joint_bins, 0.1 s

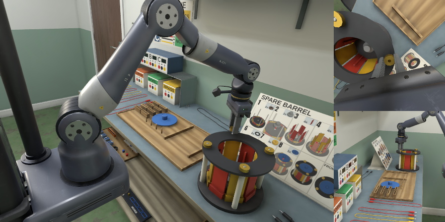R joints 20 45 69 0 67 -167, 561 -181 199, 0 0 -100, 55 83 0, 27. Torso joints 569. Base. Camera -73 -557 605, 56 70 -45, 79 -61 4

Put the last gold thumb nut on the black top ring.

128 129 128 128 127 128 2 128 128 128 128
